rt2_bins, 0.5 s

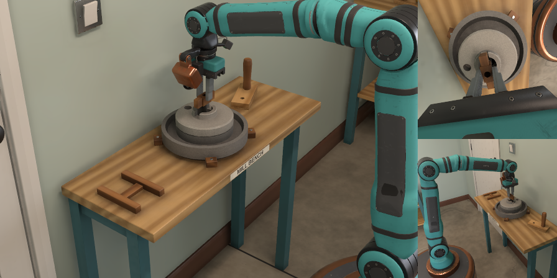R 673 -110 152, 1 0 -100, -99 13 -1, 22. Base. Camera -127 1280 994, 42 -74 -53, -87 -49 0

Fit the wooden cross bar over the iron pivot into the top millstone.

0 128 128 108 128 128 128 255 128 128 128
